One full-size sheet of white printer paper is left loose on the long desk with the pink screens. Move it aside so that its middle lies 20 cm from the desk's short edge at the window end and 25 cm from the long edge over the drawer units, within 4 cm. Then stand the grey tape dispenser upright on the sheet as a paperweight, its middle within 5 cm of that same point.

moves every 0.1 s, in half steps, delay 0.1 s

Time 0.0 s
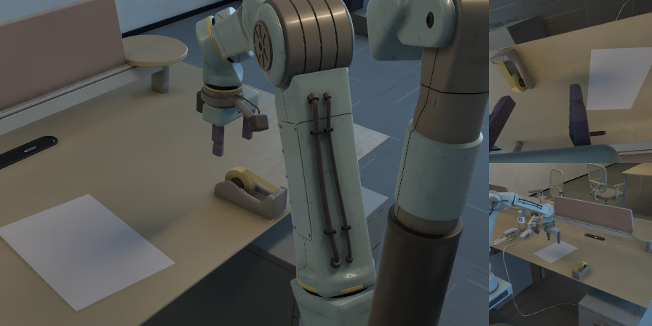C531 R497653512499600500440500420072e521574439

hold
B500497500
B500490500
B500479500
B500468500
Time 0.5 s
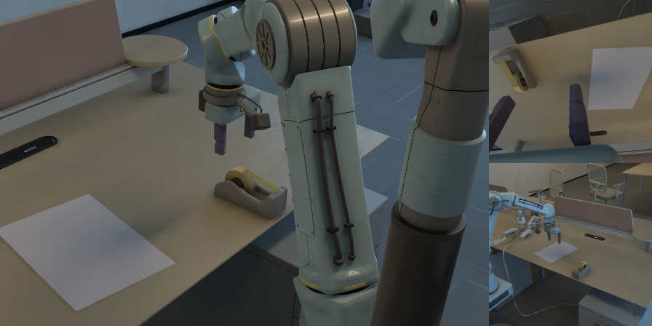C531 R499653514499600501440500420072e522574440

B500459500
B500452500
B500445500
B500440500
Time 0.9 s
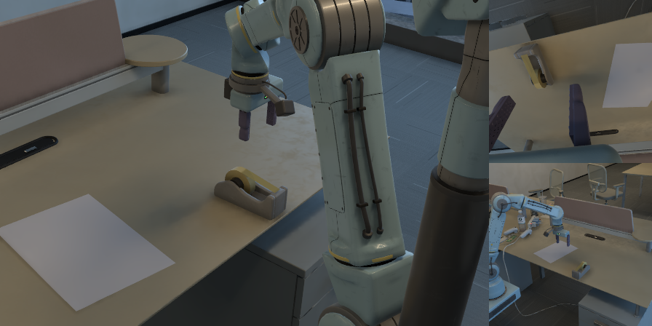C531 R510653529499600501440500420072e532574454

B500437500
B500436500
B500437500
B500439500
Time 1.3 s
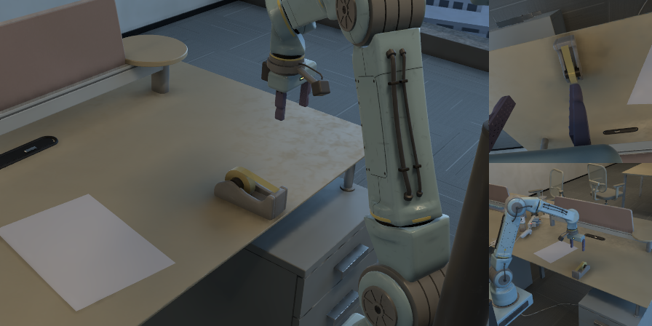C531 R525653548499600500440500420072e549574476

B500441500
B500447500
B500454501
B500463500
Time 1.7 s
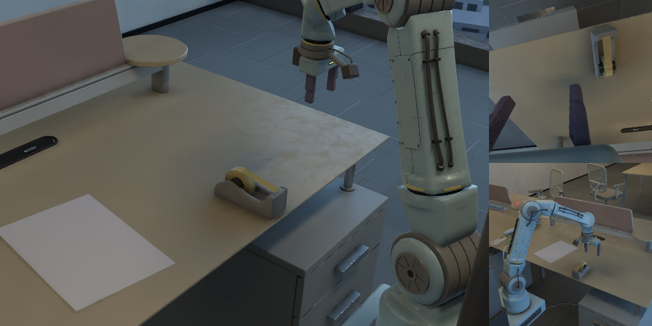C531 R541653569499600500440500420072e564574496

B500471500
B500481500
B500491500
hold
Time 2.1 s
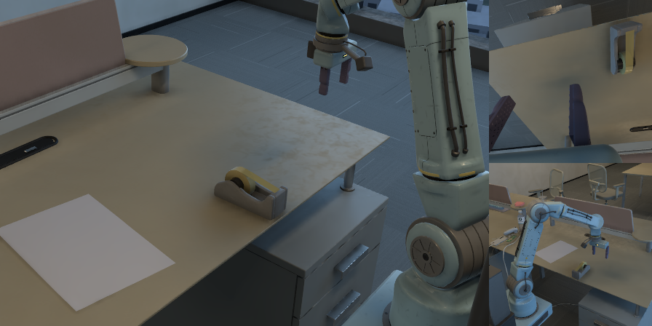C531 R549653580499600500440500420072e572574507

hold
hold
hold
R491504494
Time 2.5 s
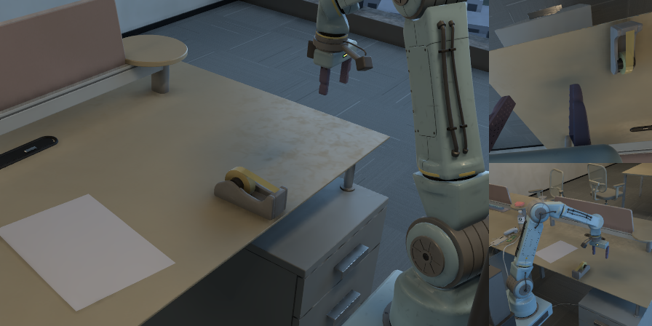C531 R549653580499600500440500420072e572574507

R476508485
R456516473
R440524464
R425530455
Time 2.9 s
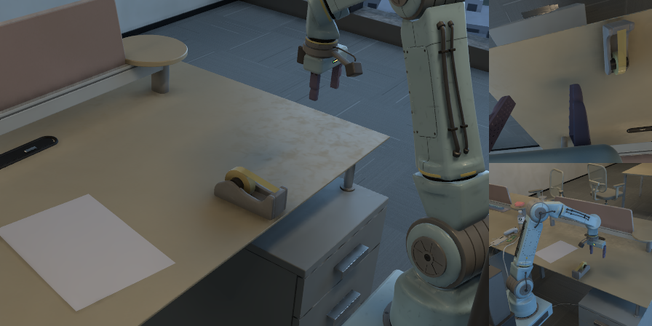C531 R544655577499600500440500420072e571574506

R418532449
R415534446
R416534449
R414532448
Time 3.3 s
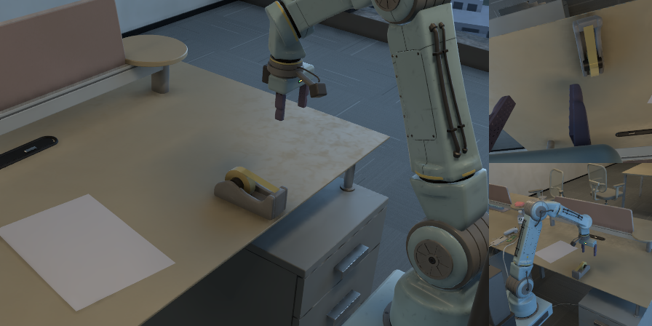C531 R524663564499600500440500420072e565575504

R415532446
R415534446
R416534449
R414534448500500500500
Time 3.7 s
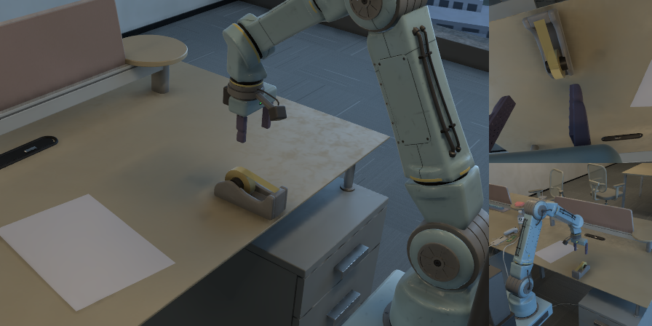C531 R506670553499600500440500420072e556578503

R414534448
R417534447
R416532449
R415532446500500500500
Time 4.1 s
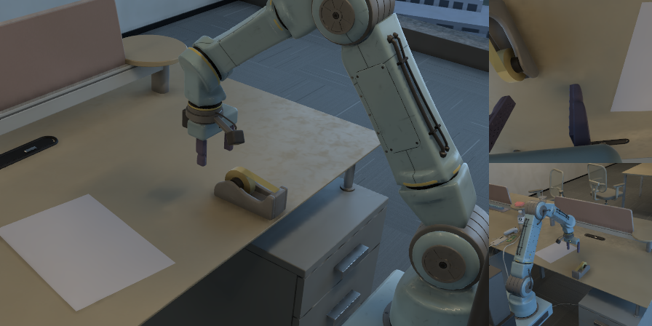C531 R487678541500600500440500420072e544583501

R415534446
R416534449
R416534449
R417534447
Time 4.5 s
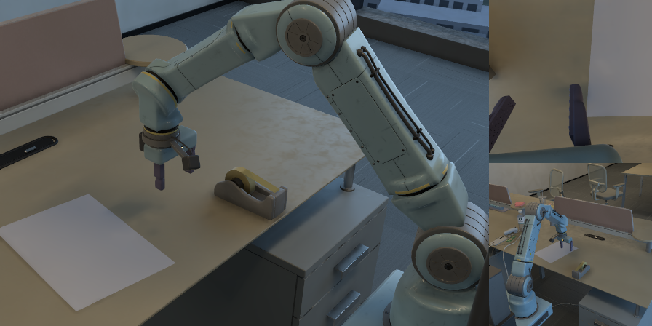C531 R469685529500600500440500420072e532590498

R415534446
R416534449
R418536449
R431538458
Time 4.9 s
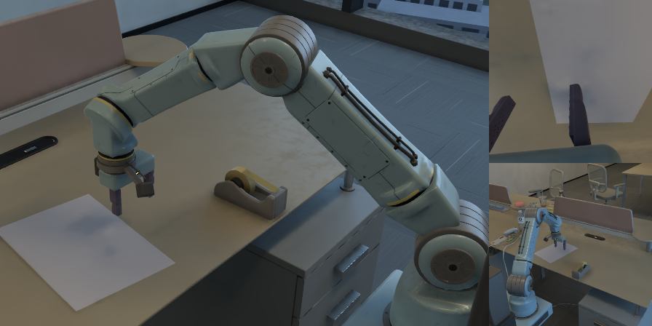C531 R452691519500600500440500420072e518601494

R442542464
R449546469
R456546473
R469536480
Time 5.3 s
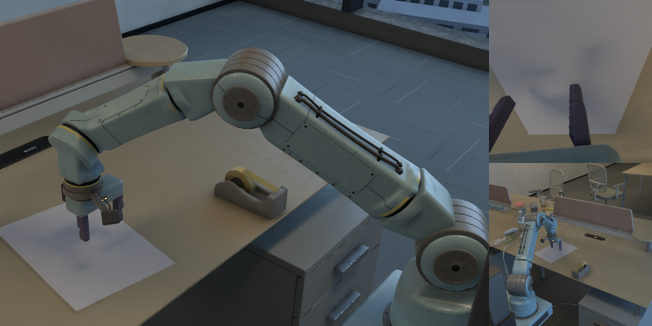C531 R437702510500600500440500420072e508613491

R480524486
R491510494
R498504500
hold
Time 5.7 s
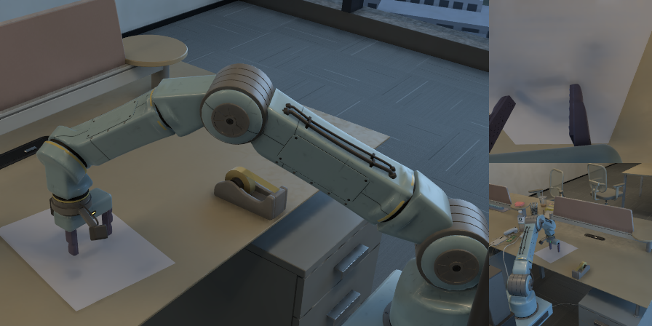C531 R434706507500600500440500420072e504619490

hold
R500500500
R500508500
R500518500
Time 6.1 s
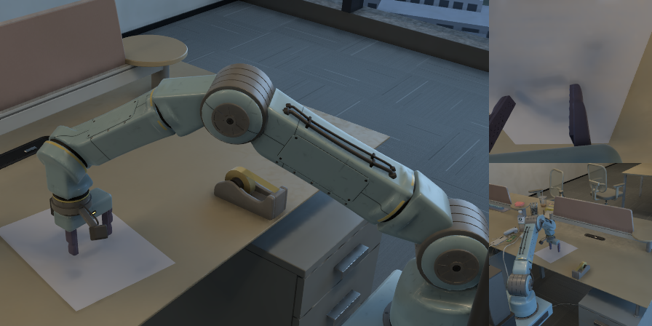C531 R434706507500600500440500420072e504619490

R500520500
R500516500
R500510500
R500506502
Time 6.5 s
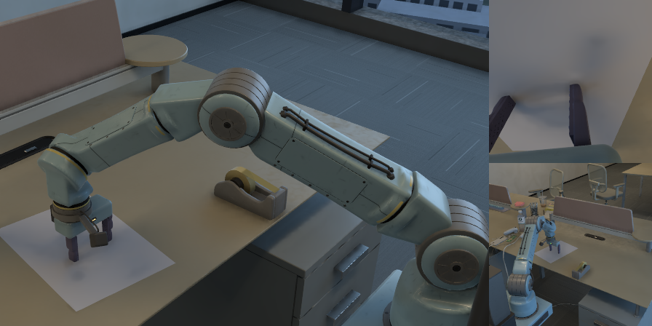C531 R434710507500600500440500420072e503621490

R502506511
R502506521
R504506542
R504506562
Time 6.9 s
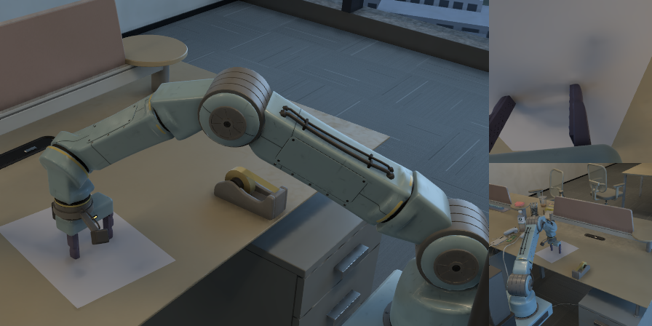C531 R434710510499600500440499420072e503621491

R506506585
R509504600
R512504604
R512504604
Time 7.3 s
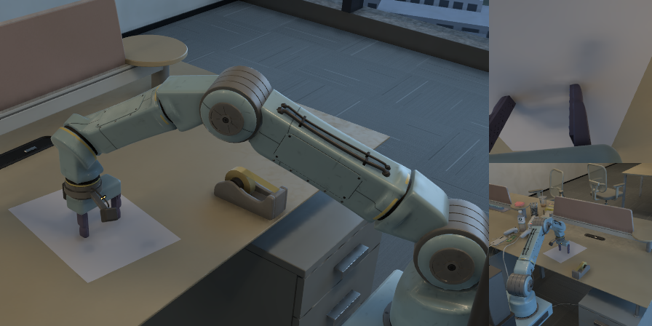C531 R435710526500600500440500420072e504625501

R515504607
R520506606
R524506607
R528506606
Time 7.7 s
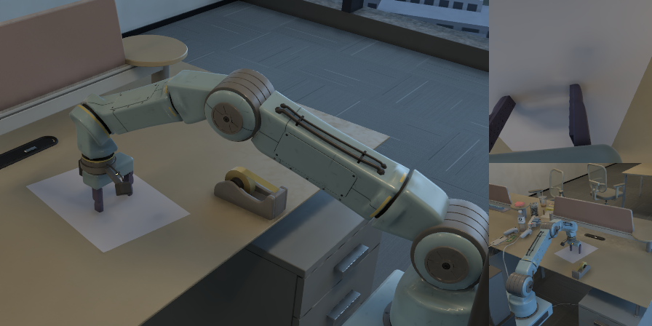C531 R438710551499600500440500420072e506631514

R533506600
R539504600
R546504597
R553504594
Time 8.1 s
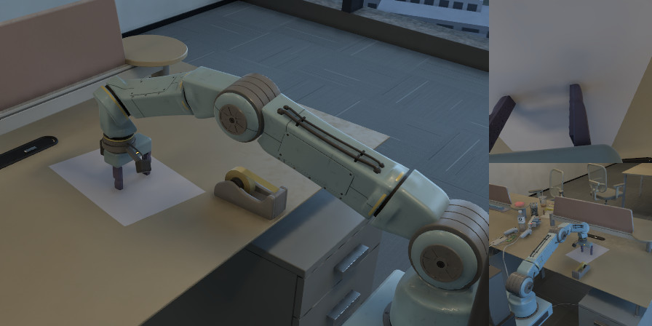C531 R445710573500600500440500420072e510638526

R560504589
R564504586
R569506583
R574504580
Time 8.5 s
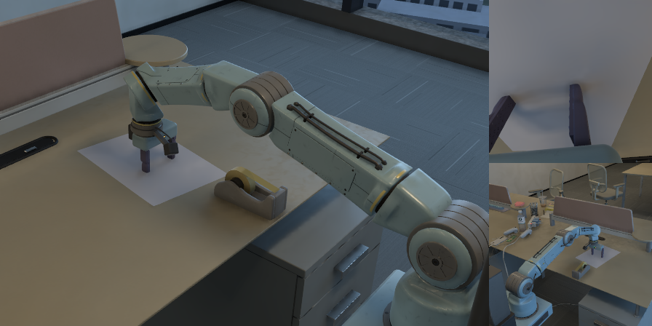C531 R458710591499600500440500420072e516641537

R577504573
R582506569
R586506568
R587504564500502498500
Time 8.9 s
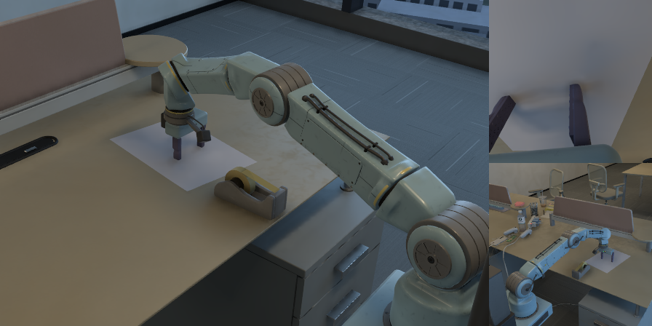C531 R475710607499600500440500420072e525640546

R588504558
R593504557
R593504553
R594504551
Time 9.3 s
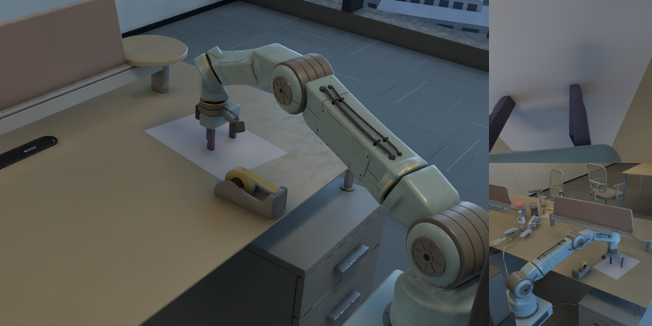C531 R494710620500600500439500421072e535637553

R592504549
R590504549498500500500
R580504540
R567504532
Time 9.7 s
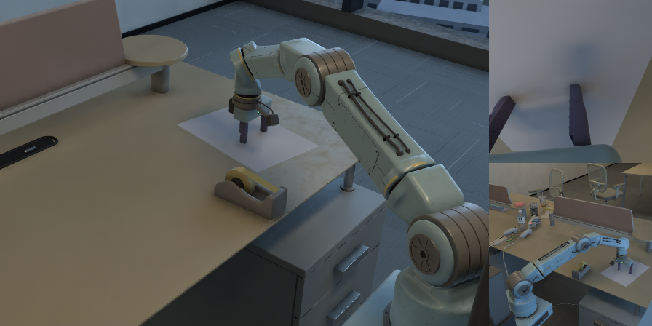C531 R513710630500600500439500420072e546636560

R547504522
R530504514
R513504507
hold
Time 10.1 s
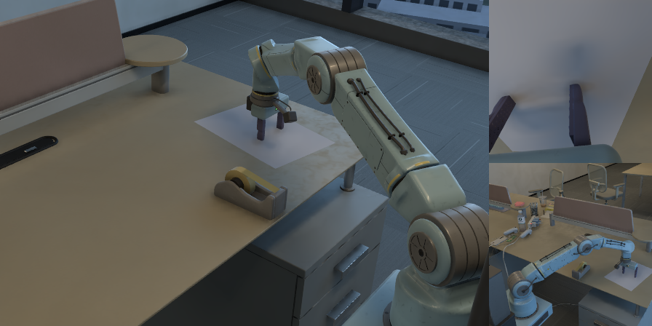C531 R521710634500600500439500420072e552636563

hold
hold
R501492496
R500480490
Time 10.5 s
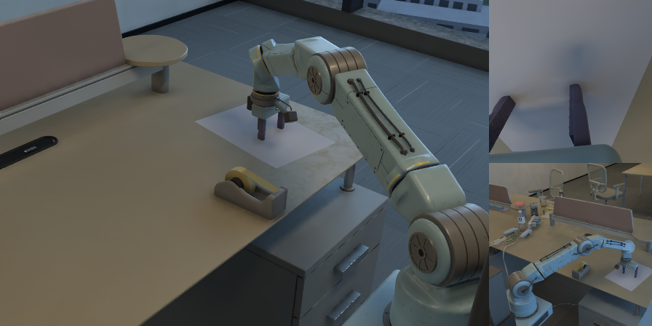C531 R521710635500600500439500420072e552636563

R499460475
R496448458
R493450433
R491462413500498500500
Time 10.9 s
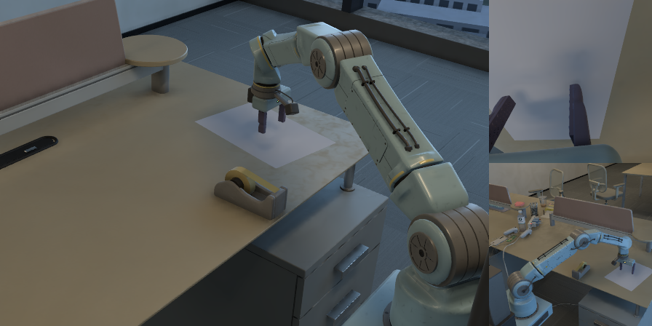C531 R521702629500600500439500421072e552626558

R493468401
R493470401
R493470403
R491470400500498500500
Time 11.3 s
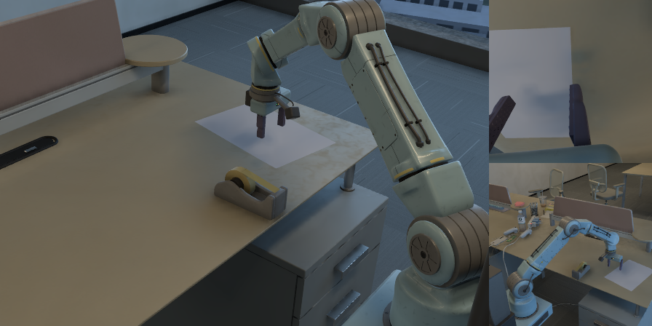C531 R519694606500600500440500420072e552606545

R493470401
R493472403
R489476402
R485484399498498500500
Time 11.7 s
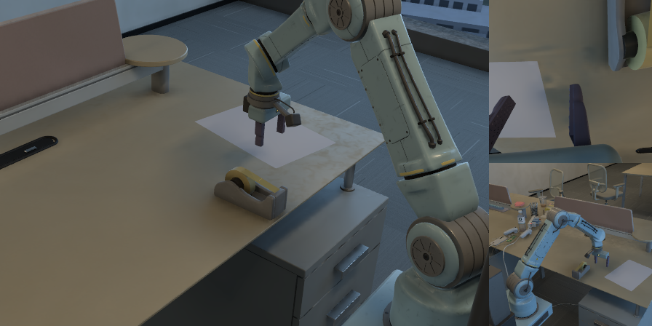C531 R518689587500600501441500420072e554592530

R483494399
R483502401
R483506409
R485508420
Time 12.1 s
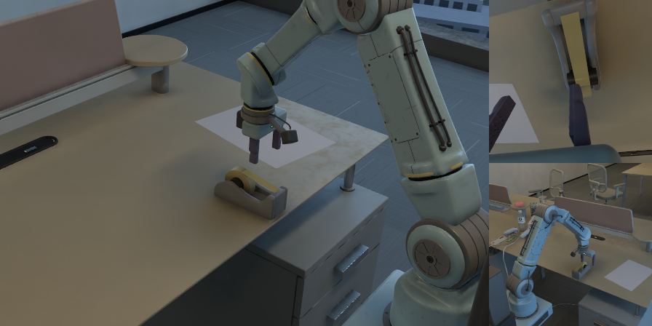C531 R515687563500600500441500419072e554584517

R489506445
R493504466500498500500
R497502485
R499500496
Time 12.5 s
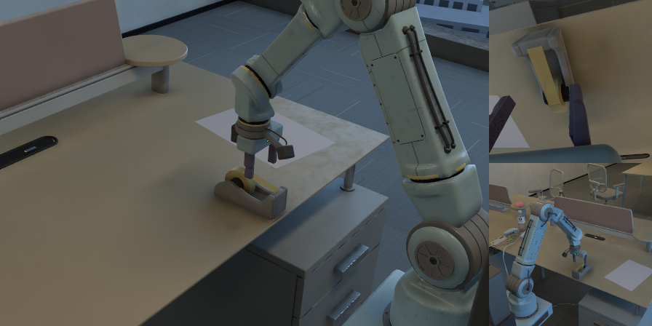C531 R513688552500600500442500419072e554581510

hold
hold
R495510503
R491520506
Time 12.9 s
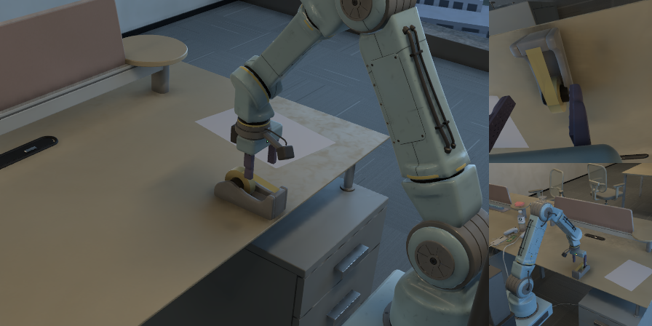C531 R513688552500600500442500419072e554581510

R484534511
R481544515500502498500
R485546511
R493540507
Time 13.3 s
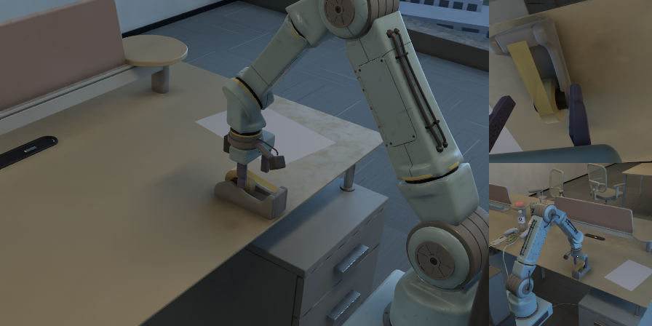C531 R509696554501600500441501419072e549585514

R497536504
R500536502
R502528500
R504520503
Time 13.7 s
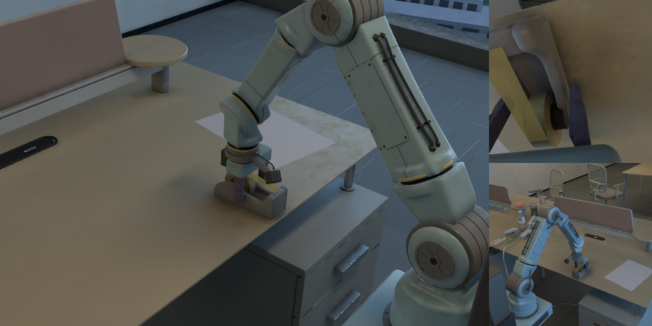C531 R509704555501600500441501419072e544590518

R502510502
hold
R500500500
R500500500500500500476
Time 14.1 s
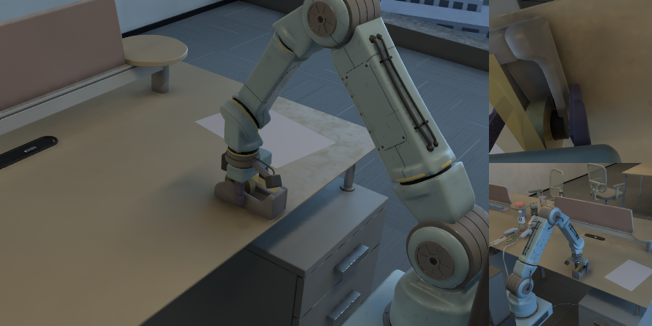C531 R509706555501600500441501419072e543591520

hold
hold
hold
hold
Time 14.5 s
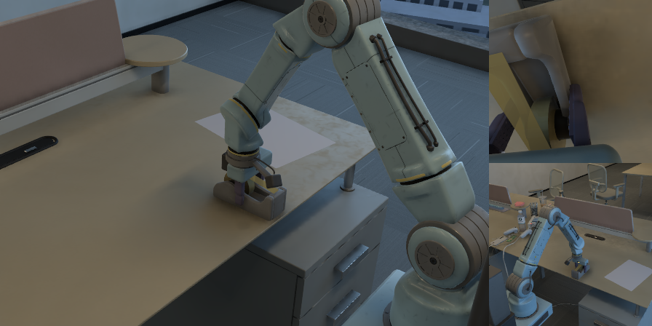C531 R509706555501600500441500419058e543591520

hold
hold
hold
R500486500
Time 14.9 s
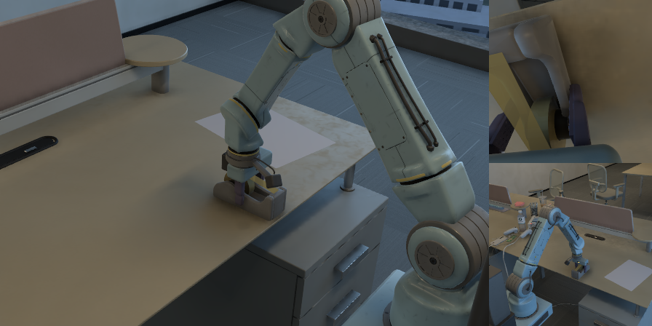C531 R509706555501600500441500419058e543591520

R500470500
R500444500500500500500
R500424500
R500432500
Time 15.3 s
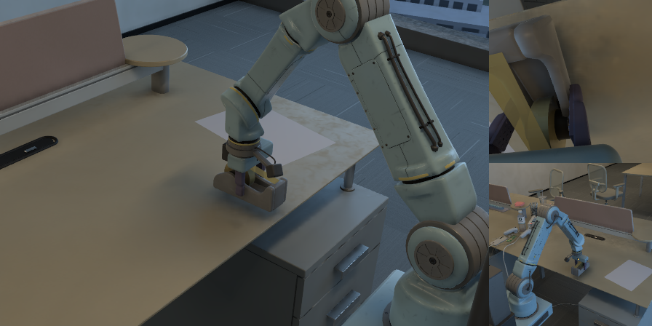C531 R509701555500600499441500419057e546588517

R500456502
R500480502
hold
hold
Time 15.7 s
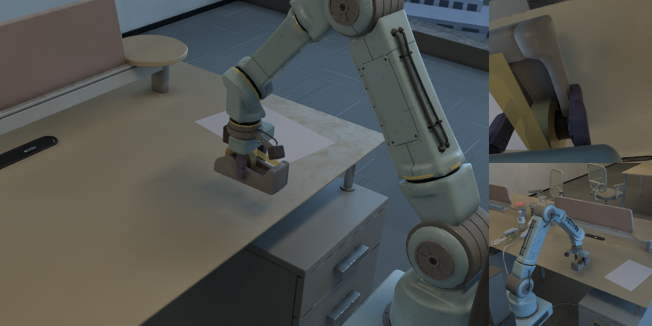C531 R509691555500600499441500419057e550584514

hold
R502496513
R504496529
R507498556502498498500
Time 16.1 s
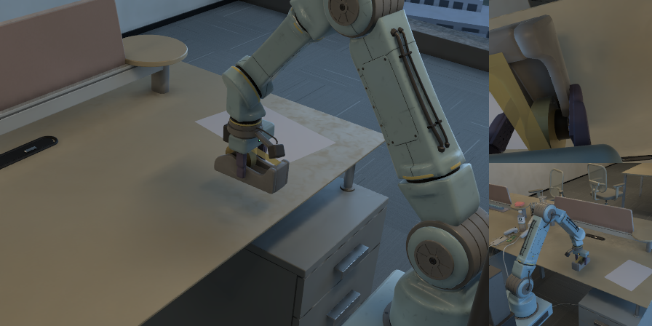C531 R509691557500600499441500419057e550585514

R511498580502496498500
R513498596
R516498605502498500500
R515498609502496500500
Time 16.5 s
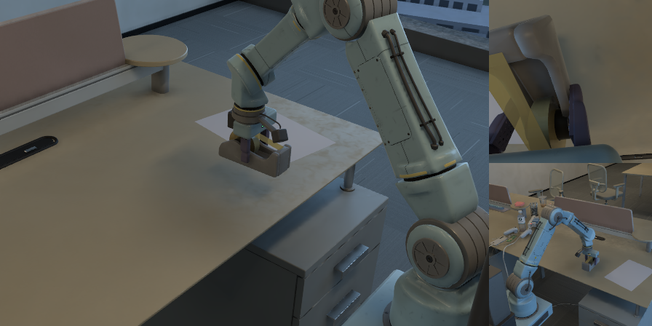C531 R511691575501600500443500418057e550589523

R513498609
R513498609502498498500
R513498607502496498500
R515496609502496500500
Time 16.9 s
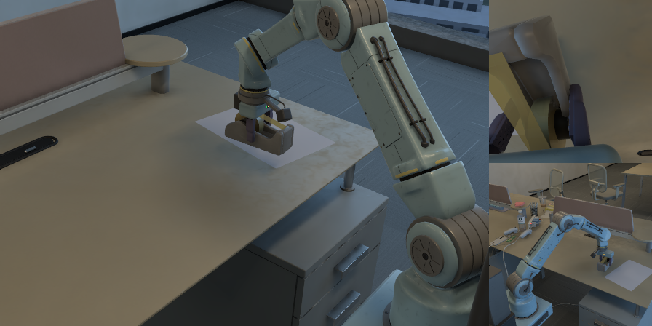C531 R514691599501600500445501416057e550599537

R515498607502498500500
R515498601502498500500
R511500596502496500500
R510512584
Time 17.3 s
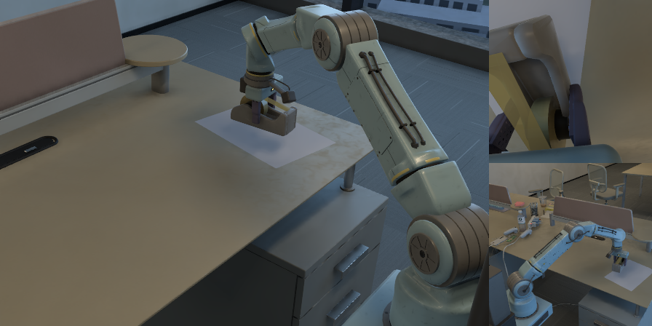C531 R517691622501600500447500415057e551614551

R507528567
R505542548
R504548533
R502542523
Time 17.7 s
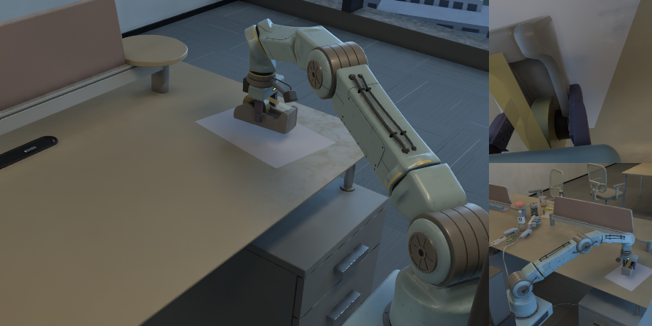C531 R519699635500600500448501414057e552633561

R501530515
R501518506
R500512502
hold
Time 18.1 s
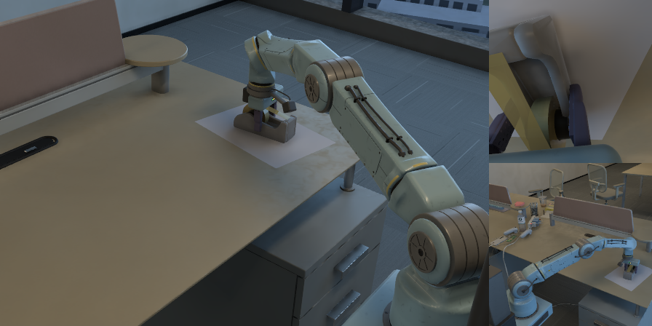C531 R519706638500600501448501415057e551642564

R500504500
hold
hold
R500496500
